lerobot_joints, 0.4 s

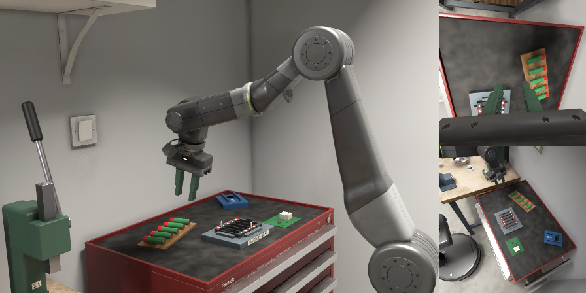R joints -9 28 75 -6 62 94, 623 2 170, 25 -6 -97, 96 14 24, 33. Torso joints 491. Base. Camera -187 872 492, 61 -77 -17, -79 -62 -3
{"j1.pos": -9.0, "j2.pos": 28.4, "j3.pos": 75.3, "j4.pos": -6.4, "j5.pos": 62.3, "j6.pos": 93.5, "grip.pos": 30, "t1.pos": 490.9, "forward.pos": 0.0, "left.pos": 0.0, "turn_left.pos": 0.0}

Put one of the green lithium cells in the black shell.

{"j1.pos": -5.4, "j2.pos": 29.1, "j3.pos": 75.2, "j4.pos": 3.6, "j5.pos": 52.1, "j6.pos": 115.1, "grip.pos": 30, "t1.pos": 490.9, "forward.pos": 0.1, "left.pos": 0.0, "turn_left.pos": 0.0}
